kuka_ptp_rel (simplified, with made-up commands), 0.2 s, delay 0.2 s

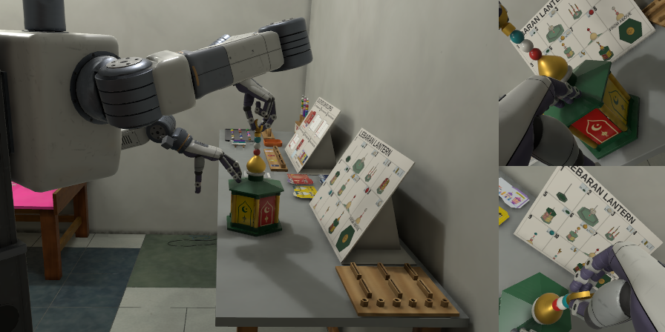R joints 105 16 -102 88 72 -99 115, 604 -74 285, 0 1 -100, 69 -72 -1, 7, tips 14 35 124, 23 56 125, 7 59 125, -10 43 57, -22 41 52. L joints 36 29 -52 113 34 -56 16, 519 -8 120, 21 -22 -95, -65 70 -30, 96, tips 15 12 123, 21 -106 124, 4 -107 125, -13 -107 122, -28 -104 102. Torso joints 694. Base. Camera -420 -868 528, 75 60 -27, 63 -77 4

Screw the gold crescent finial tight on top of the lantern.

R: PTP_REL {A1 1.73, A2 -5.30, A3 -5.76, A4 -9.89, A5 10.89, A6 -2.92, A7 11.10}
R: GRIP(0.0)
R: SET_thumb({thumb_x 0.1, thumb_y -1.1, thumb_z 0.2})
R: SET_middle({middle_x -0.6, middle_y 1.1, middle_z 0.5})
R: SET_ring({ring_x 0.1, ring_y -0.4, ring_z 1.0})
R: SET_little({little_x 0.7, little_y 0.1, little_z 1.3})
L: PTP_REL {A1 -0.02, A2 -0.01, A3 0.00, A4 0.08, A5 -0.08, A6 -0.06, A7 0.05}
L: GRIP(88.2)
